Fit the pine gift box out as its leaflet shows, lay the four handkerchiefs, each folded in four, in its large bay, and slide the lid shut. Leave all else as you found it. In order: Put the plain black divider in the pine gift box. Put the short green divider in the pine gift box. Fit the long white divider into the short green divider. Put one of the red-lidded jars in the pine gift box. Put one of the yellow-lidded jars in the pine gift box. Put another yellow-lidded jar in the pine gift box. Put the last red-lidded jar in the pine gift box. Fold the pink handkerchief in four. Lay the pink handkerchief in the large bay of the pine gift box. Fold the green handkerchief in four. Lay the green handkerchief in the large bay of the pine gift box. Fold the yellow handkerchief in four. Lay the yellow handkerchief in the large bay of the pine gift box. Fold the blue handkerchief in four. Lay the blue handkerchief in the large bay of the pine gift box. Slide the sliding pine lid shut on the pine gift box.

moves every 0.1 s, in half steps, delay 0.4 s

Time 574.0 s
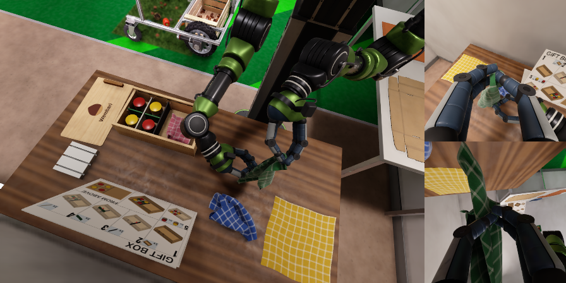C565 R543651296587549496509491599000t500495646i512502647m488503647e538596387 L551604286503556417400500496000t500503646i512496646m488494647e641600369

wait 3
R500496506500500503500 L506500503
R496494510498500504500 L507500504501498501500
R491490520497498511500 L513502507504498502500
R485488528494498517500 L518502510508498500500
R479484539492496521500 L524504513511498500500
R475480543491496525500 L526506516511496500500
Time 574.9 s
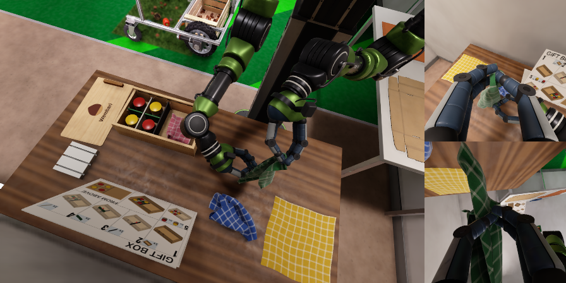C565 R543651296587550496509491599000t500495646i512502647m488503647e538596387 L551605286503556417400500496000t500503646i512496646m488494647e641600369

R473478547491496528500 L528510518511496500500
R472478549491496528500i500484492 L529512519514496500500
R473476547494496528500 L531514521516496502500
R473476547496494528500 L531516523517494500500
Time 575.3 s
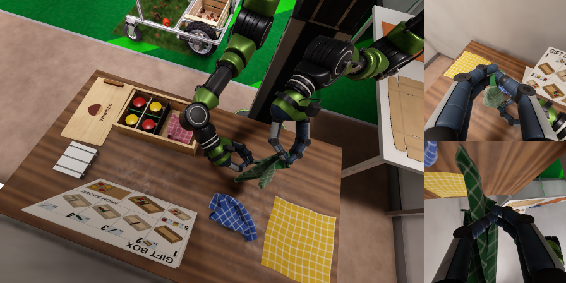C565 R540650301582558496509495600000t500495646i512502647m488503647e540598392 L554605288504560420400500495000t500503646i512496646m488494647e642600369

R475474546498494530500 L532520528518494502500
R476472548499492528500 L533524532520492500500
R478470546499492528500 L535526533521492502500
R479470548501492530500 L533528535521492502500
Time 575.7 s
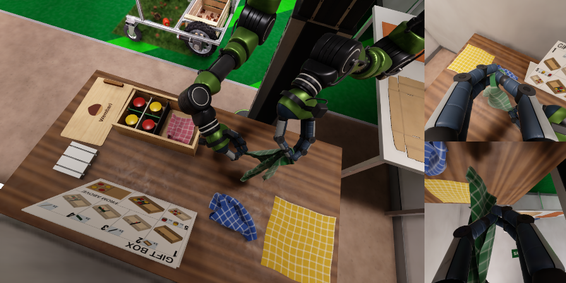C565 R535646308571570494507501600000t500496645i512502647m488504647e544600400 L558608291505566425400499493000t500503646i512496646m488494647e645600370

R479470548501494530500 L532530536521494502500
R482470548501494530500 L529530539520494503500
R486470544501494527500 L527532540520494503500
R490472542502492526500 L526534542520494503500
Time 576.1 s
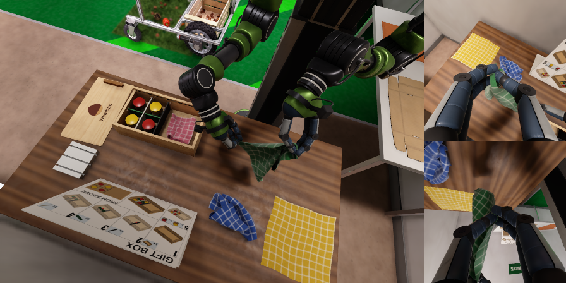C565 R530642316559581496502503600000t500496645i512502647m488504647e547601406 L563612296507574433401500489000t500503646i512496646m488494647e648601372

R493472539501494524500 L523534542518496502500
R495472538501494524500 L520534542517496503500
R495470538499494523500 L519536543517496503500
R496470540499494523500 L519536543517496503500
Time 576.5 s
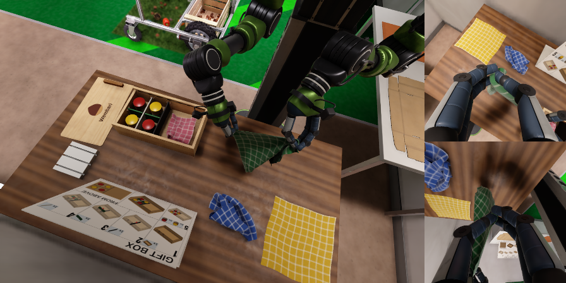C565 R527638323545589498499503600000t500496645i512502647m488504647e551601411 L568618302508582443401500485000t500503646i512496646m488494647e652601374

R498472535501494521500 L517534539517496503500
R498476532501494518500 L516528534514496503500
R498482524501496516500 L514522526510496502500
R500488517 L509514519507498502500
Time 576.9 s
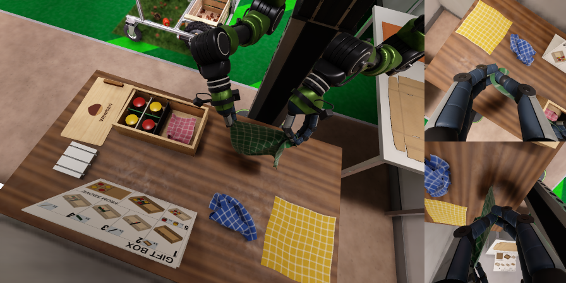C565 R525633330532595499495502600000t500496645i512502647m488504648e554601415 L571624309508587451401500483000t500503646i512496646m488494647e657601376

hold
R500496506 L504504504503500500500
hold
L504500502
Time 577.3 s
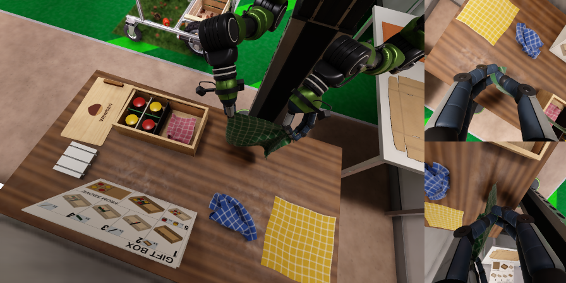C565 R524630334522597500492501600000t500496645i512502647m488504648e557601419 L573628315508590458402500481000t500503646i512496646m488495647e660601378

hold
hold
hold
hold
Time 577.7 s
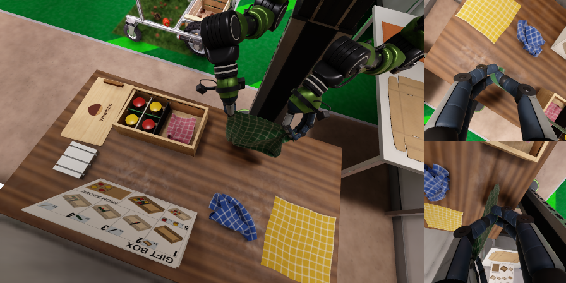C565 R524629335521598501492501600000t500496645i512502647m488504648e557601420 L573629315508591460402500480000t500503646i512496646m488495647e661601378

hold
hold
hold
hold
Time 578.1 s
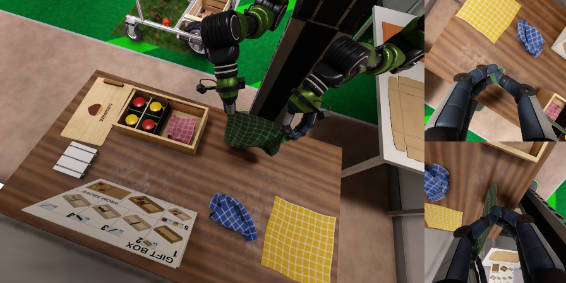C565 R524629335521598501492501600000t500496645i512502647m488504648e557601420 L574629316508591460402500480000t500503646i512496646m488495647e661601378

hold
hold
hold
hold
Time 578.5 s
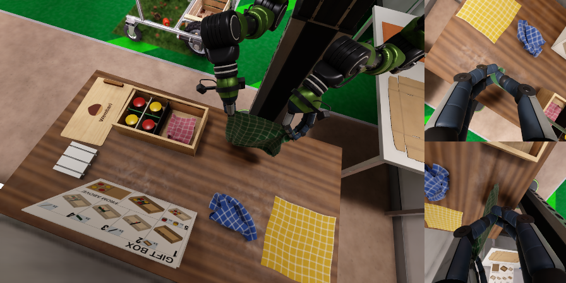C565 R524629335521598501492501600000t500496645i512502647m488504648e557601420 L574629315508591460402500480000t500503646i512496646m488495647e661601378

hold
hold
hold
hold
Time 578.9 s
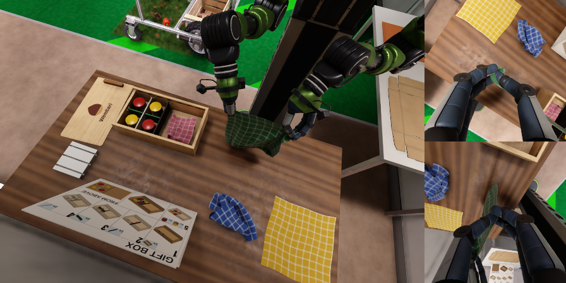C565 R524629335521598501492501600000t500496645i512502647m488504648e557601420 L574629316508591460402500480000t500503646i512496646m488495647e661601378

hold
hold
hold
hold
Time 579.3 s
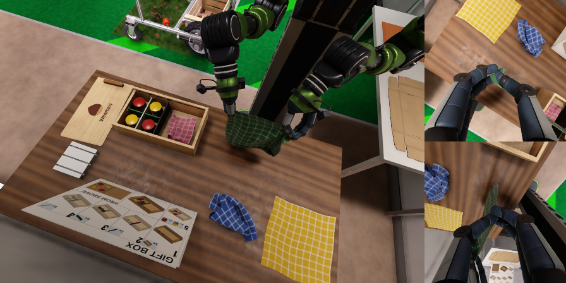C565 R524629335521598501492501600000t500496645i512502647m488504648e557601420 L574629316508591460402500480000t500503646i512496646m488495647e661601378

hold
hold
hold
hold
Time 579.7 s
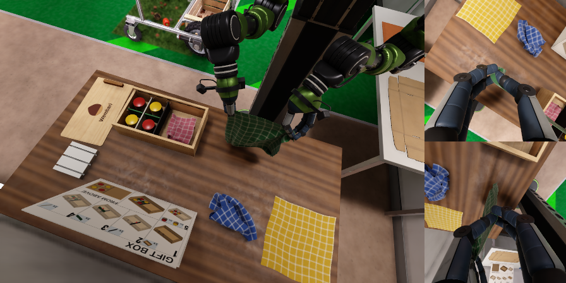C565 R524629335521598501492501600000t500496645i512502647m488504648e557601420 L574629316508591460402500480000t500503646i512496646m488495647e661601378

hold
R501502504 L504502504
R500506508500498497500 L503508509503500500500
R501516516502498496500 L505516517504502502500
R501524521502498493500 L505526526507502502500
R501534530502498490500 L506536533510504502500
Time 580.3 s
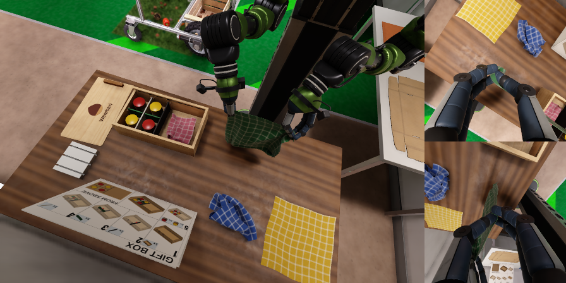C565 R524629335521598501492501600000t500496645i512502647m488504648e557601420 L574629316508591460402500480000t500503646i512496646m488495647e661601378

R501540533502496487500 L506542538513504502500
R501544535502496487500 L506544541513504502500
R501544535502496487500 L507544543513504502500
R501540533502496487500 L508542537511504503500
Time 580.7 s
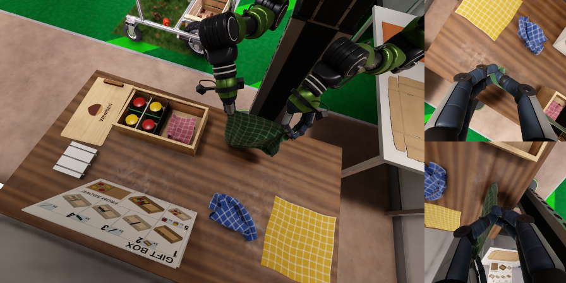C565 R524631337523597502491501600000t500496645i512502647m488504648e558601421 L574632318507592462402500481000t500503646i512496646m488495647e662601379

R502534528502496490500 L508536531
R502526523500498492500 L508530526507502502500
R504522518502498493500 L508524520
R504520516502498493500 L508522517504502502500
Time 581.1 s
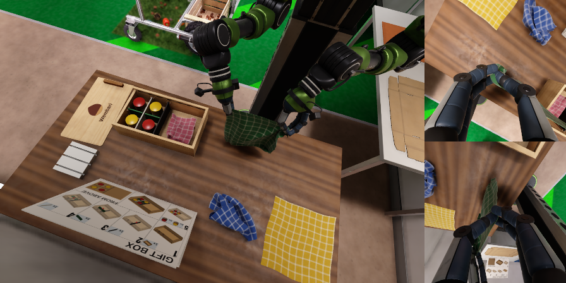C565 R525638342530595503489500599000t500496645i512502647m488504648e561601423 L574639324506594468401500483000t500503646i512496646m488495647e666601380

R504520516500498494500 L507522516503502500500
R502522514500498494500 L507524513503502500500
R503522511500500494500 L505524511503502500500
R503522509500500494500 L505524509
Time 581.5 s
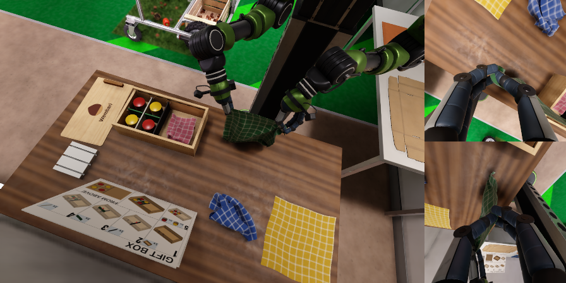C565 R525643346535594504487500599000t500496645i512502647m488504648e562600424 L575644329505596472401500484000t500503646i512496646m488495647e669601381

R503524506 L504526504
R500524500 L503528500
R497526497 L502528496
R496526493 L500526492
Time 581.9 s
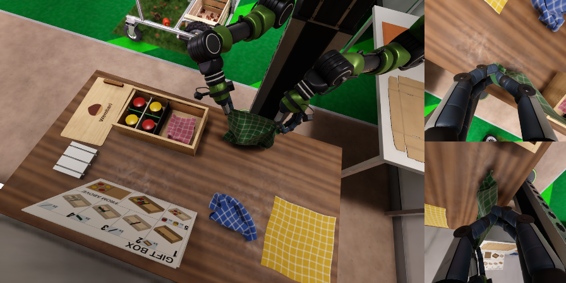C565 R526647348538592505486500599000t500496645i512502647m488504648e563600424 L576648331504596473401500485000t500503646i512496646m488495647e670600382

R496526490 L499526487497500500500
R495524486 L498526486
R493524481 L496526482
R492524477500500503500 L495526480497500500500
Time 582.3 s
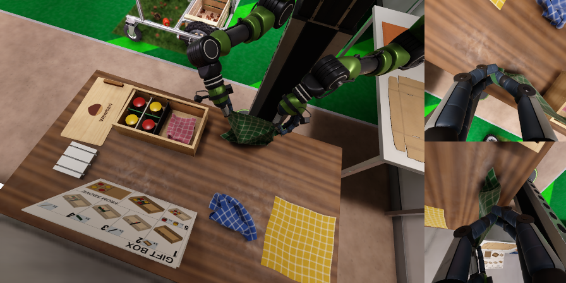C565 R526651349540592505486500599000t500496645i512502647m488504648e563600424 L576652331504596474401500485000t500503646i512496646m488495647e670600382

R491526476500502506500 L494526476
R489526474 L492526474497498500500
R489524471497502506500 L492526472497498500500
R489524471498502504500 L492526472497498500500
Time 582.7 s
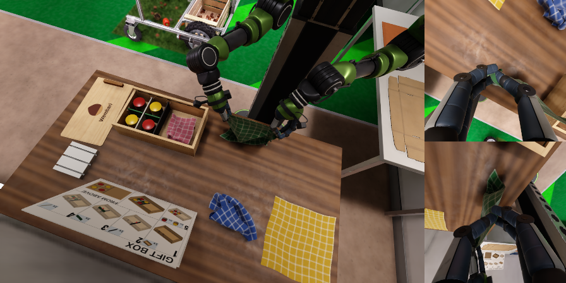C565 R525655346540592505486500599000t500496645i512502647m488504648e561601422 L575657329504596473401500485000t500503646i512496646m488495647e669600382

R489524471498504504500 L492526472497498500500
R489524471500504506500 L491526470497498500500
R491524470498502507500 L491526470497498500500
R491522470498502507500 L491524470497498500500
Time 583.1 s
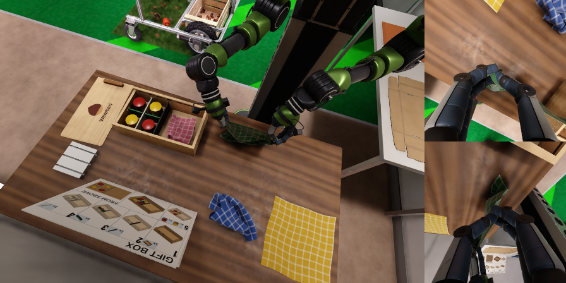C565 R524660342538592505487500599000t500496645i512502647m488504648e559601420 L573661324505596472401500484000t500503646i512496646m488495647e666601381

R489522469497504506500 L492522469497498500500
R489520469498504504500 L492522469497496500500
R489520469500504506500 L491520467
R489520469500504506500 L489520469497496500500
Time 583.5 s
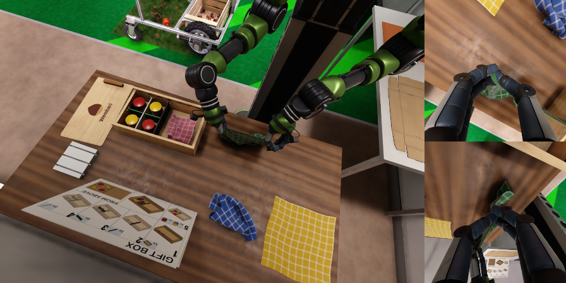C565 R522664337535593505488500599000t500496645i512502647m488504648e556601417 L572666319505595471401500483000t500503646i512496646m488495647e662601379

R489520469498506507500 L489520469
R489518469 L491520467497498500500
R489518469498506507500 L491520467497498500500
R488518467498504507500 L491518467497496500500
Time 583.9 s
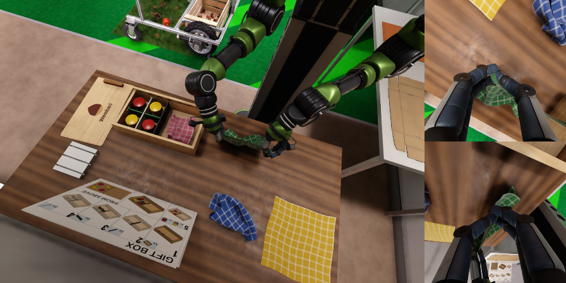C565 R520668332533594504490500599000t500496645i512502647m488504648e553601414 L570670314506595470402500481000t500503646i512496646m488495647e658601377

R489518469498504507500 L491518467497496500500
R491516470498504504500 L491516470
R492514474498504504500 L492514474497498500500
R493510481 L493510481
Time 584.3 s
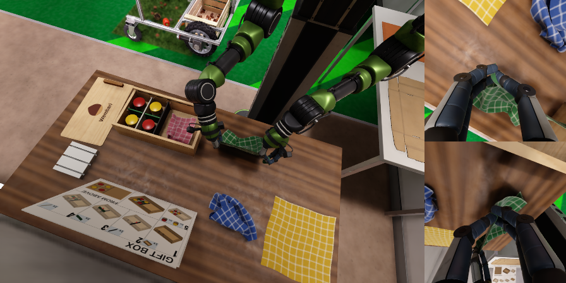C565 R518672326530595502493500600000t500496645i512502647m488504648e551601411 L568673309507595469402500480000t500503646i512496646m488495647e653601374

R496506487498502504500 L497506489
L500504494
hold
hold
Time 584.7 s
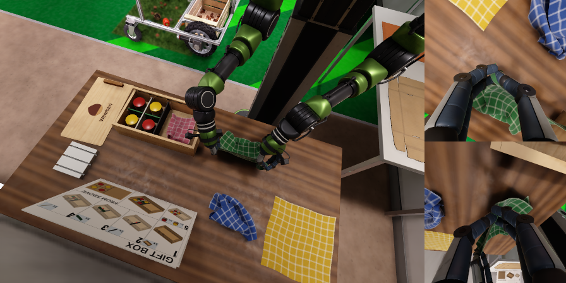C565 R516675321527596501495500600000t500496645i512502647m488504648e548601407 L566676303508594468403500478000t500503646i512496646m488495647e649601371

hold
hold
hold
hold
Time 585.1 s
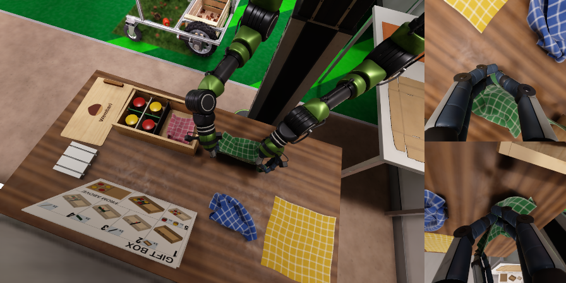C565 R515676319525597501496500600000t500496645i512502647m488504648e548601406 L565677302508594467403500477000t500503646i512496646m488495647e647601370

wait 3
R500500500 L501498499
R499500496 L502500496
R496500490 L499500490499498499500
R495500483 L496500484
R492500477 L495500477497498500500
R491500473500500500500 L494500473
R491502473 L491500470
R489500471 L491500470497500500500
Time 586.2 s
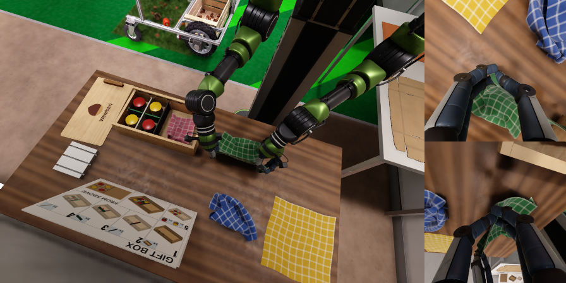C565 R515676319525597501496500600000t500496645i512502647m488504648e547601405 L565677301508594467403500477000t500503646i512496646m488495647e647601370

R491502470 L491502470
R491500470500500500500 L491502470497498500500
R491500470 L491500470497498500500
R491500470 L491500470
